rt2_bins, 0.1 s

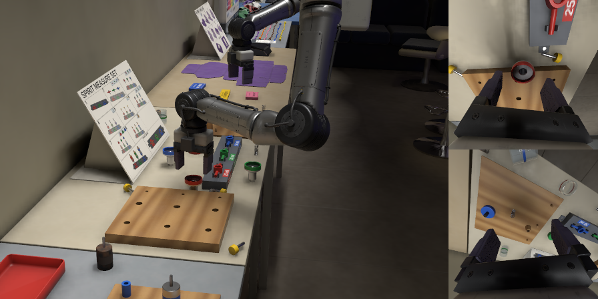R 297 -379 187, 0 0 -100, -58 81 0, 94. L 344 238 91, 0 0 -100, -97 22 0, 71. Base. Camera 57 1659 701, 13 -92 -36, -99 -15 2

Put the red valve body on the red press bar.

0 128 128 128 128 128 128 0 128 128 126 128 128 128 63 128 128 128
